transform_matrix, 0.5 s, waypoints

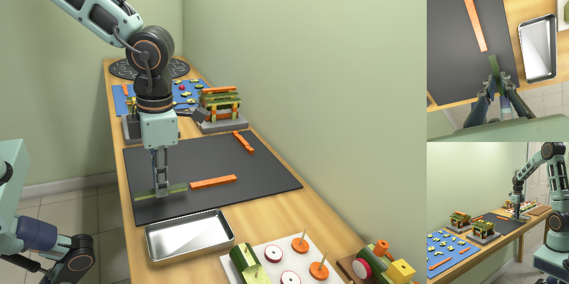R 414 -166 51, 0 0 -100, 0 -100 0, 16. Base. Camera 342 -629 448, 32 79 -53, 94 -35 5
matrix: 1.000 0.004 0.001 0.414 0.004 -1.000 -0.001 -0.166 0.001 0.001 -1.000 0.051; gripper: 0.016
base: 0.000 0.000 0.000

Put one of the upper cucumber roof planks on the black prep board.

matrix: 1.000 0.004 0.003 0.414 0.004 -1.000 -0.006 -0.166 0.003 0.006 -1.000 0.032; gripper: 0.014
